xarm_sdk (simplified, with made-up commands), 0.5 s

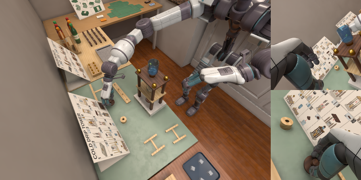R 959 -209 37, 0 0 -100, 86 51 0, 27, tips 22 34 153, 34 81 155, 9 81 155. L 684 195 393, 29 -19 -94, -77 54 -34, 47, tips 21 -25 153, 33 -92 155, 9 -92 154. Base. Camera 1063 317 861, -31 -49 -82, -81 58 -4
right.set_servo_cartesian([959.1, -208.6, 36.8, 179.9, 0.1, 120.5])
right.set_gripper_position(191)
right.move_thumb(21.7, 34.1, 153.4)
right.move_index(33.8, 81.4, 154.6)
right.move_middle(9.0, 81.2, 154.6)
left.set_servo_cartesian([684.5, 195.3, 393.2, -159.9, 0.4, -124.7])
left.set_gripper_position(332)
left.move_thumb(21.5, -24.7, 153.0)
left.move_index(33.4, -91.6, 154.8)
left.move_middle(9.4, -91.7, 154.4)
base.move(0.0, 0.0, 0.0)

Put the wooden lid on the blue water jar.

right.set_servo_cartesian([959.0, -208.6, 37.0, 179.9, 0.2, 120.5])
right.set_gripper_position(0)
right.move_thumb(21.8, 42.9, 153.4)
right.move_index(33.8, 71.8, 154.7)
right.move_middle(9.0, 71.5, 154.7)
left.set_servo_cartesian([684.4, 195.5, 393.2, -159.9, 0.4, -124.7])
left.set_gripper_position(335)
left.move_thumb(21.2, -24.4, 153.1)
left.move_index(33.2, -91.8, 154.8)
base.move(-0.1, 0.0, 0.0)
